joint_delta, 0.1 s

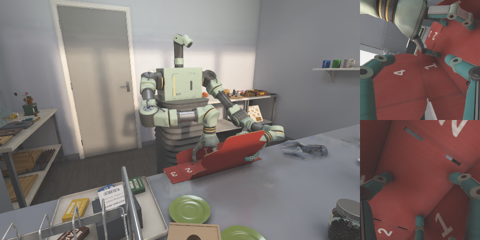R joints 67 18 -80 91 105 -113 -72, 494 -50 796, 1 0 -100, -100 1 -1, 115, tips 0 -64 147, 57 33 146, -58 33 146. L joints 42 15 -18 56 135 -102 -1, 580 57 871, 0 -98 -18, -79 11 -60, 100, tips 0 58 147, 50 -29 147, -50 -29 146. Torso joints 344. Base. Camera 1175 -491 1238, -88 38 -27, 40 92 -2

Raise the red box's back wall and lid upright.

R490500501494491505489496t500498500i496497502m503499501 L471504510559472493428485t500500500i500500500m506505501 B500500500
